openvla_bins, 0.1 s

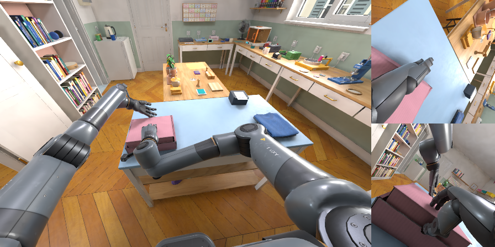R -183 73 633, -9 34 94, -17 -93 32, 47, tips 17 15 124, 26 78 125, 6 79 124, -15 78 121. L -177 -113 749, 98 -11 15, 10 -38 -92, 22, tips 58 -103 74, 32 -129 104, 6 -153 102, -22 -144 97. Base. Head -9 43. Camera 579, 0 -73 -68

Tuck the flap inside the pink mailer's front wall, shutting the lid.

128 128 128 122 128 128 85 127 129 128 128 128 128 128 127 129 128 128 128 128 128 128 128 128 128 58 128 128 128 128 128 128 128 128 128 128 128 128 128 128 128 128 128
